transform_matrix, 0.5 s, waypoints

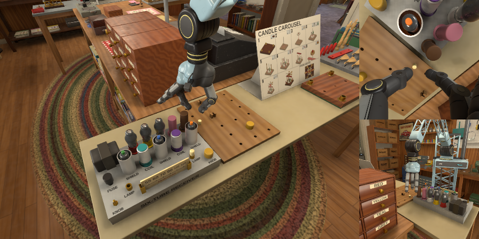R 676 -227 124, 1 0 -100, 97 23 1, 25, tips 0 -25 176, 30 124 158, 0 23 178, -30 122 160. Camera 398 239 560, 44 -59 -68, -82 -58 -3
matrix: -0.228 0.974 0.014 0.676 0.974 0.228 0.000 -0.227 -0.004 0.013 -1.000 0.124; gripper: 0.025; thumb: 0.000 -0.025 0.176; index: 0.030 0.124 0.158; middle: 0.000 0.023 0.178; ring: -0.030 0.122 0.160

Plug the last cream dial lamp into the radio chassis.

matrix: -0.253 0.967 0.006 0.670 0.967 0.253 -0.004 -0.254 -0.005 0.005 -1.000 0.064; gripper: 0.026; index: 0.030 0.125 0.157; middle: 0.000 0.024 0.178; ring: -0.030 0.125 0.156
